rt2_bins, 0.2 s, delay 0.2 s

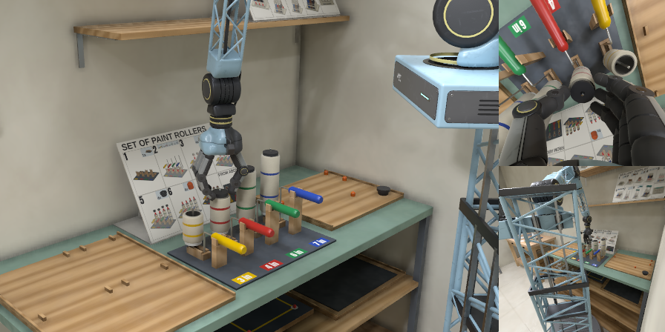R 578 -295 168, 1 0 -100, 96 27 1, 43, tips 0 -33 177, 30 29 178, 0 33 179, -30 28 178. Base. Camera 507 1262 750, 0 -95 -32, -100 0 1

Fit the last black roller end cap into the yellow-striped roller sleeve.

0 128 128 128 128 128 128 168 128 123 127 128 132 128 128 132 127 128 132 128 128 128 128
